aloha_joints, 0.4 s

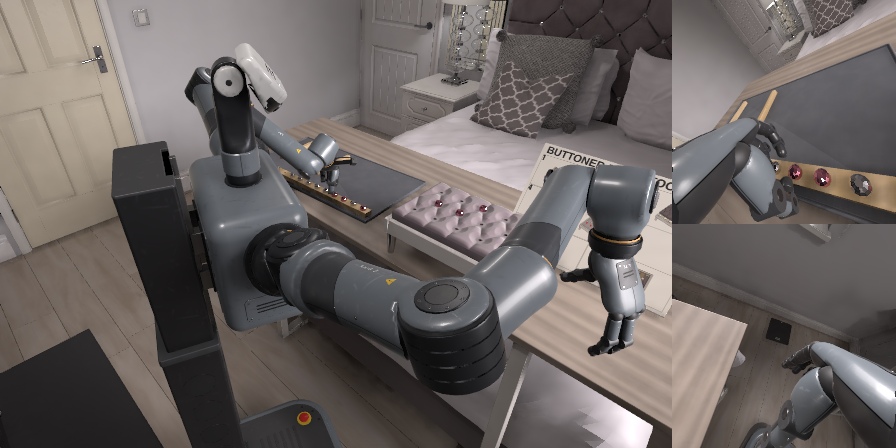R joints 102 100 -90 111 101 -96 120, 514 -393 243, 2 45 -89, 0 -89 -45, 96, tips 17 -13 122, 29 102 125, 6 107 124, -18 107 121. L joints 66 118 -101 142 40 -70 123, 401 458 52, 1 1 -100, -42 -91 -1, 15, tips 18 -25 108, 26 -68 109, 6 -44 75, -13 -40 67. Torso joints 622. Base. Camera -56 -713 767, 31 77 -56, 92 -38 -2
[1.156, 2.064, -1.766, 2.478, 0.690, -1.215, 2.147, 0.15, 0.018, -0.025, 0.108, 0.026, -0.068, 0.109, 0.006, -0.044, 0.075, -0.013, -0.040, 0.067, 1.775, 1.738, -1.578, 1.934, 1.766, -1.676, 2.102, 1.00, 0.017, -0.013, 0.122, 0.029, 0.102, 0.125, 0.006, 0.107, 0.124, -0.018, 0.107, 0.121, 0.622, 0.000, 0.000, 0.000]

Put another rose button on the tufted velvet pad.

[1.116, 2.000, -1.789, 2.431, 0.648, -1.190, 2.202, 0.16, 0.018, -0.024, 0.107, 0.026, -0.067, 0.109, 0.006, -0.043, 0.075, -0.013, -0.040, 0.066, 1.775, 1.739, -1.578, 1.935, 1.766, -1.676, 2.102, 1.00, 0.017, -0.013, 0.122, 0.029, 0.105, 0.123, 0.006, 0.107, 0.124, -0.018, 0.107, 0.121, 0.622, 0.000, 0.000, 0.000]
